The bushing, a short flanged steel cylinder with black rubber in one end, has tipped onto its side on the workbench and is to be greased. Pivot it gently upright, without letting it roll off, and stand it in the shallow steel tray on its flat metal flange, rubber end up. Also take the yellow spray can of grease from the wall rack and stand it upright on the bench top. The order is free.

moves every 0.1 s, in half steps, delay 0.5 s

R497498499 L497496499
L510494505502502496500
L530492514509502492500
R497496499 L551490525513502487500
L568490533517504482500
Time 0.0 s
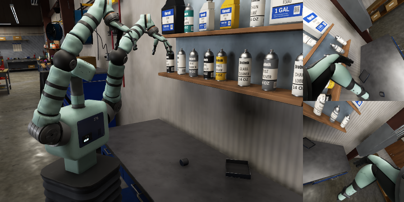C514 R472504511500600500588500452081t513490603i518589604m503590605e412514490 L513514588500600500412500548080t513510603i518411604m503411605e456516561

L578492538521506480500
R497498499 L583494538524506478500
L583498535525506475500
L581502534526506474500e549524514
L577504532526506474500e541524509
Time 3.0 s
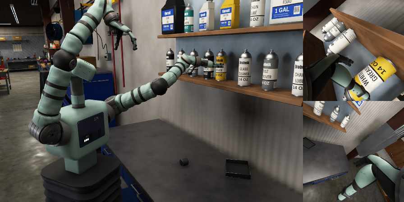C514 R471504511500600500588500452081t513490603i518589604m503590605e412514490 L599538628571516569430500572080t513510603i518411604m503410605e508557566

hold
hold
L511496510
L527496523
L536496534
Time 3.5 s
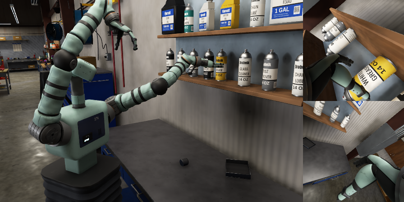C514 R472504512500600500588500452081t513490603i518589604m503590605e412514490 L599538629571516569430500572080t513510603i518411604m503410605e508557566

L540496541
L540494541502500499500
L535494537
L525494525
L514494515
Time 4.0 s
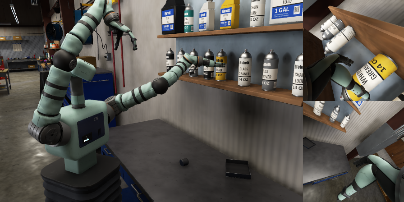C514 R471504511500600500588500452081t513490603i518589604m503590605e412514490 L602538631571516569430500571080t513510603i518411604m503410605e509557571

L504494507
hold
L494496499500500500500
Lt500498501i500502501m500503500
Lt500495501i500505501m500505500
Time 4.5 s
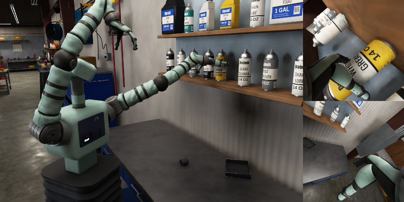C514 R472504512500600500588500452081t513490603i518589604m503590605e412514490 L613538642570516569430500571080t513510603i518411604m503410605e510557591

L494496499m500505500
Lt500494500i500506500m500505500
Lt500494500i500505500m500505500
Lt500495500i500505500m500505500
Lt500494500i500505500m500505500
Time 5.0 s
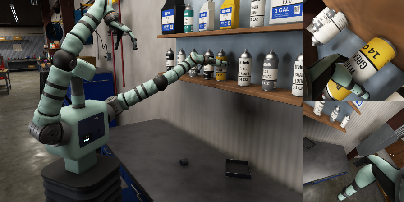C514 R472504511500600500588500452081t513490603i518589604m503590605e412514490 L614537642570516569430500571080t513509604i518412605m503412605e510557595

Lt500494500i500505500m500505500
Lt500494500i500505500m500505500
Lt500494500i500505500m500505500
Lt500494500i500501500m500505500
L494496499t499500500m500505500
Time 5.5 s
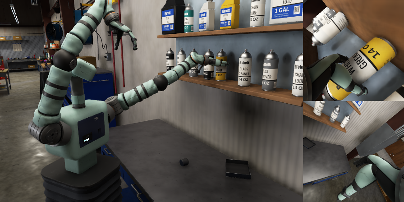C514 R472504512500600500588500452081t513490603i518589604m503590605e412514490 L614537642570516569430500571068t513501604i518421605m504420605e510557595

Lm500505500
Lt500494500i500505500m500502500
Lt501478498i500514500m500505499
Lt503464493i500522498m500509498
Lt503461491i499524497m500512498
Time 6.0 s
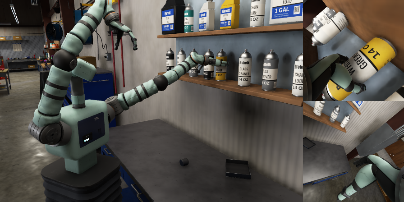C514 R472504512500600500588500452081t513490603i518589604m503590605e412514490 L614537642570516569430500571056t513495604i518425605m504426605e510557595

Lt503462489i499526496m500513497
Lm500514497
hold
Lt503463490
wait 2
L493494497
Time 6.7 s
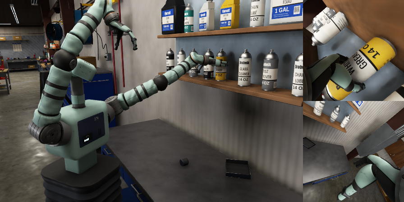C514 R472504512500600500588500452081t513490603i518589604m503590605e412514490 L614538643570516569430500571050t513491604i517427605m503429605e510557595

L492494495
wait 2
L492494498
hold
L489492497
L485486495
L476480489
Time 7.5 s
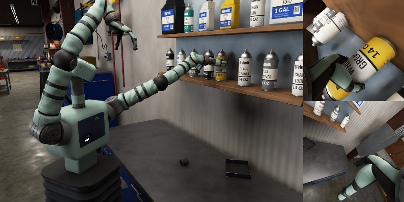C514 R472504512500600500588500452081t513490603i518589604m503590605e412514490 L614538642570516569430500571050t513492604i517428605m503429605e510557594

L462478481
L445478473
L430482464
L421488457
L418492459e477494418
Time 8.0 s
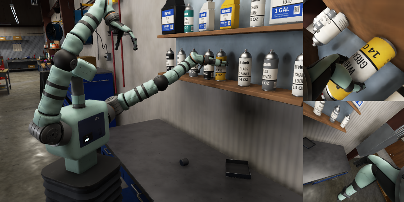C514 R472504512500600500588500452081t513490603i518589604m503590605e412514490 L613537642570516569430500571050t514492604i518428605m503430605e510556593

L417494462e472492425
L418496464e471494431
L417498469498502501500
L417506481498504501500
L419520499498506501500
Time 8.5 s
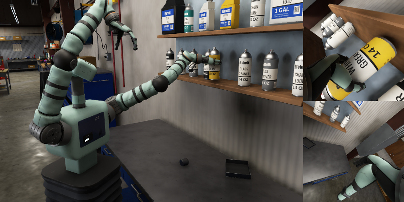C514 R472504511500600500588500452081t513490603i518589604m503590605e412514489 L599534634571515569430500572050t514492604i518428605m503430605e508555572

L423534520499508503500
L431544541501508502500e496482512
L442554558500508500500e506480532
L450562567498508501500e514482548
L455564568498506501500t500462490m501512498e518484559
